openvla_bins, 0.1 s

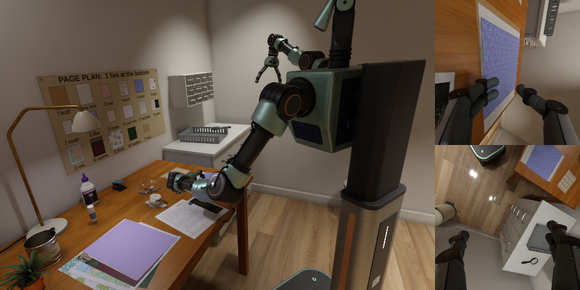R 318 -395 1435, -10 93 35, -99 -7 -8, 126, tips 0 -75 146, 12 74 147, -12 74 147. L -80 191 1200, 43 16 89, 16 -98 10, 28, tips 0 23 146, 12 -22 147, -12 -22 147. Base. Camera 640, -6 -94 -33

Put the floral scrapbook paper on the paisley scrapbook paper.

128 128 128 128 128 128 255 128 128 128 128 128 128 128 128 128 127 125 122 127 135 138 115 128 134 128 128 121 128 128 122 128 128 128 128
